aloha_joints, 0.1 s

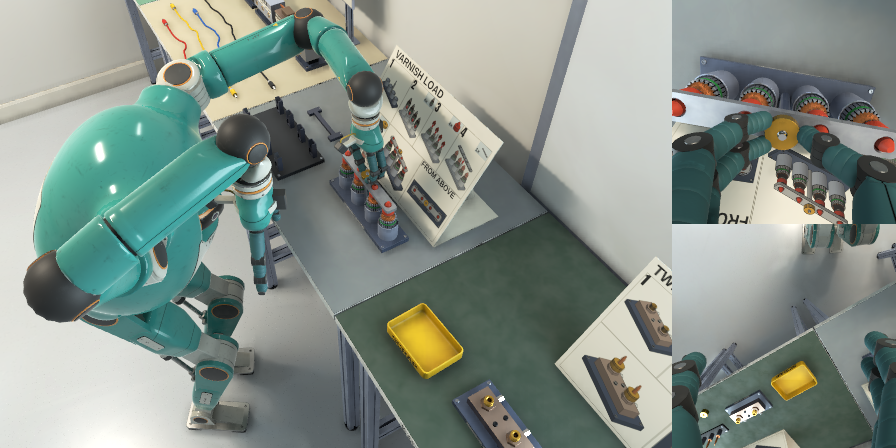R joints 37 136 25 107 -36 103 130, 328 -293 362, 0 0 -100, 0 100 0, 126, tips 0 -75 146, 12 74 147, -12 74 147. L joints 116 58 -72 101 -80 93 -164, 504 103 138, 2 -2 -100, -58 81 -3, 20, tips 0 19 145, 12 -18 146, -12 -17 146. Torso joints 387. Base. Camera 479 -905 1144, -4 65 -76, 100 1 -4
[2.030, 1.007, -1.249, 1.763, -1.400, 1.617, -2.871, 0.16, 0.000, 0.019, 0.145, 0.012, -0.018, 0.146, -0.012, -0.017, 0.146, 0.641, 2.372, 0.429, 1.860, -0.632, 1.797, 2.270, 1.00, 0.000, -0.075, 0.146, 0.012, 0.074, 0.147, -0.012, 0.074, 0.147, 0.387, 0.000, 0.000, 0.000]

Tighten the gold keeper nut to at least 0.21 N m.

[2.032, 1.008, -1.247, 1.761, -1.398, 1.620, -2.869, 0.06, 0.000, 0.020, 0.145, 0.012, -0.018, 0.147, -0.012, -0.017, 0.147, 0.640, 2.373, 0.430, 1.860, -0.631, 1.797, 2.269, 1.00, 0.000, -0.075, 0.146, 0.012, 0.074, 0.147, -0.012, 0.074, 0.147, 0.387, 0.000, 0.000, 0.000]
